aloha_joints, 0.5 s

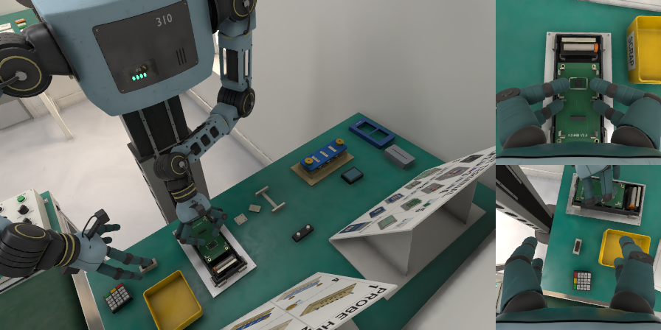R joints 4 91 -42 123 107 -48 5, 283 -253 131, -10 54 -84, 98 17 0, 112, tips 19 -66 131, 19 66 131, -19 66 131, -19 -66 131. L joints 1 0 -67 95 -32 -81 157, 334 -73 45, 58 -1 -82, -1 -100 0, 22, tips 19 21 110, 19 -17 109, -19 -29 113, -19 29 113. Torso joints 861. Base. Camera 726 -189 741, -57 37 -73, 60 80 -6
[0.011, 0.001, -1.161, 1.660, -0.551, -1.409, 2.746, 0.20, 0.019, 0.021, 0.110, 0.019, -0.017, 0.109, -0.019, -0.029, 0.113, -0.019, 0.029, 0.113, 0.069, 1.586, -0.739, 2.153, 1.866, -0.838, 0.087, 1.00, 0.019, -0.066, 0.131, 0.019, 0.066, 0.131, -0.019, 0.066, 0.131, -0.019, -0.066, 0.131, 0.861, 0.000, 0.000, 0.000]

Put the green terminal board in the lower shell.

[0.005, -0.002, -1.156, 1.658, -0.556, -1.405, 2.742, 0.40, 0.019, 0.032, 0.116, 0.019, -0.032, 0.116, -0.019, -0.032, 0.116, -0.019, 0.032, 0.116, 0.069, 1.586, -0.739, 2.152, 1.866, -0.838, 0.087, 1.00, 0.019, -0.066, 0.131, 0.019, 0.066, 0.131, -0.019, 0.066, 0.131, -0.019, -0.066, 0.131, 0.861, 0.000, 0.000, 0.000]
